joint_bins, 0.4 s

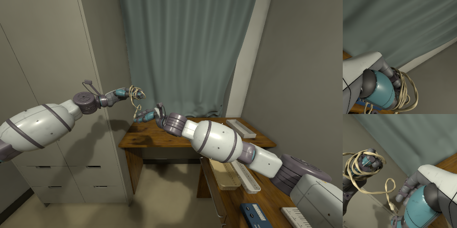R joints 86 29 -68 109 26 -43 128, 751 179 503, 17 94 -28, 99 -17 2, 34, tips 21 31 153, 30 85 154, 6 85 154. L joints 86 57 -56 94 140 -30 34, 790 171 628, -9 -100 0, -100 9 0, 0, tips 22 -53 153, 32 -65 156, 7 -55 151. Torso joints 520. Base. Head 0 23. Camera 179 0 770, 92 0 -39, 0 -100 0

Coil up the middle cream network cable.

130 121 126 122 126 127 130 71 128 128 128 128 128 128 128 128 128 128 128 128 128 128 128 128 0 128 128 128 128 128 128 128 128 128 128 128 128 128 128 128
